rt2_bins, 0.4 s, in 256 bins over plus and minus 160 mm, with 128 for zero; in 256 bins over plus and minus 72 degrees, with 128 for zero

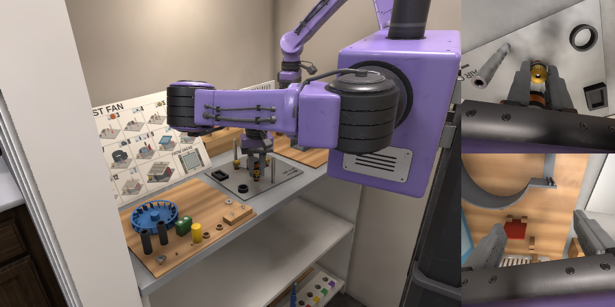R 432 -362 172, 0 0 -100, 0 100 0, 94. L 399 -40 43, 1 1 -100, 79 61 1, 23. Base. Camera -16 702 522, 51 -74 -44, -84 -55 -5

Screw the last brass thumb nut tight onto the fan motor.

0 128 128 128 128 128 128 0 128 128 128 128 128 60 254 128 128 128
